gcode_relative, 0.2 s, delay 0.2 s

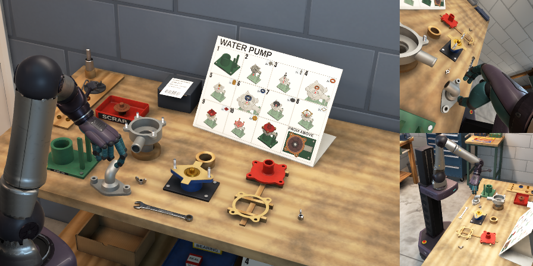R 416 73 103, 0 0 -100, 29 -96 1, 44, tips 15 17 124, 23 76 125, 6 76 125, -10 41 66, -22 39 59. Base. Camera -594 -1039 1187, 65 51 -56, 63 -78 2

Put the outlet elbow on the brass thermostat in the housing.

G91 G1 X0.0 Y0.2 Z-24.7 A0.2 B0.2 C0.0 S44.0
